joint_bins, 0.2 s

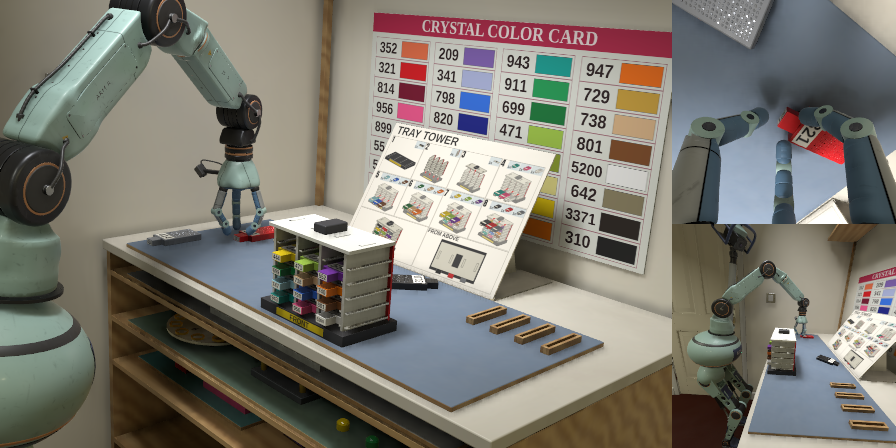R joints -21 35 87 -4 50 22, 513 200 41, 1 0 -100, 100 2 1, 37, tips 0 -26 147, 23 13 147, -23 13 147. Torso joints 272. Base. Camera -471 -1240 527, 64 73 -26, 76 -65 5

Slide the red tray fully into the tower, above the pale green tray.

128 130 131 128 122 126 66 128 128 128 128 128 128 128 128 128 128 128 128 128
